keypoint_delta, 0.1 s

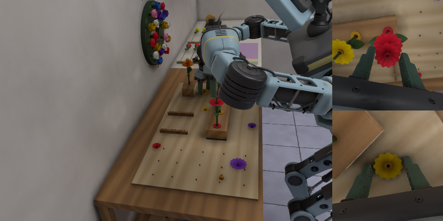R 120 719 1327, -8 99 9, 71 -1 70, 53. L 134 532 959, 0 100 0, -58 0 -81, 41. Base. Camera 1545, -5 53 85, 99 10 0

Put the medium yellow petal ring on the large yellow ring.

R500500500 L498505501503500503498500495
